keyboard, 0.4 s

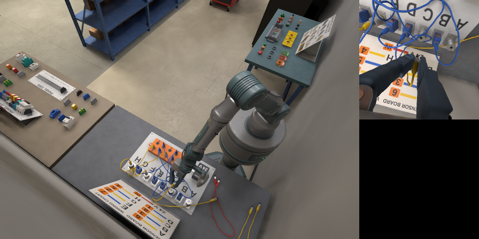R 35 1078 300, -31 88 -36, 83 7 -56, 12. Base. Camera 1254, 4 84 55, 100 -5 0

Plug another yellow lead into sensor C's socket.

> a5 f59 w4 k3 q2 l3 x12
